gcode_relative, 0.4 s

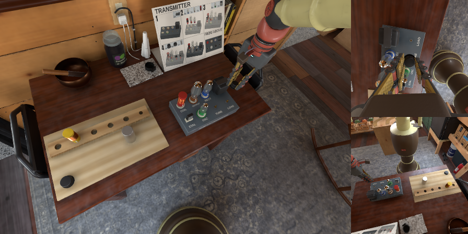R 726 -179 218, -1 1 -100, -87 -49 1, 25. Camera 381 183 707, 42 -17 -89, -19 -98 10

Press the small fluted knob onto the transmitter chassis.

G91 G1 X6.0 Y-28.6 Z-67.0 A-0.1 B-0.3 C-10.3 S0.1
